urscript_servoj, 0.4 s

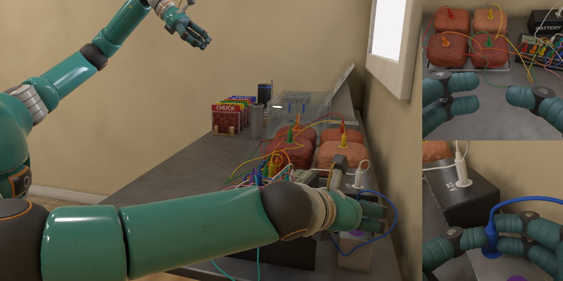R joints 97 66 -64 64 -49 23 -137, 809 -231 74, 76 57 -32, 60 -80 2, 4, tips 0 -12 128, 12 8 130, -12 10 131. L joints 139 91 -65 88 -74 78 -83, 593 294 349, 66 -35 -66, -48 -88 0, 22, tips 0 20 130, 12 -20 131, -12 -19 130. Torso joints 347. Base. Camera 502 -750 346, 10 96 -26, 99 -11 -1
servoj([1.6980, 1.1556, -1.1098, 1.1230, -0.8567, 0.4053, -2.3991]) # right
rq_move(248) # right
set_thumb([0.000, -0.012, 0.128]) # right
set_index([0.012, 0.008, 0.130]) # right
set_middle([-0.012, 0.010, 0.131]) # right
servoj([2.4242, 1.5969, -1.1413, 1.5404, -1.2911, 1.3654, -1.4510]) # left
rq_move(210) # left
set_thumb([0.000, 0.020, 0.130]) # left
set_index([0.012, -0.020, 0.131]) # left
set_middle([-0.012, -0.019, 0.130]) # left
set_torso([0.347])
set_base([0.000, 0.000, 0.0000])

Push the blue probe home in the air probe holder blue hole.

servoj([1.6839, 1.1562, -1.0898, 1.1298, -0.8530, 0.4064, -2.4065]) # right
rq_move(255) # right
set_thumb([0.000, 0.006, 0.115]) # right
set_index([0.012, -0.008, 0.120]) # right
set_middle([-0.012, -0.008, 0.120]) # right
servoj([2.4273, 1.5940, -1.1405, 1.5360, -1.2922, 1.3687, -1.4516]) # left
set_index([0.012, -0.020, 0.130]) # left
set_base([0.000, 0.000, -0.0002])
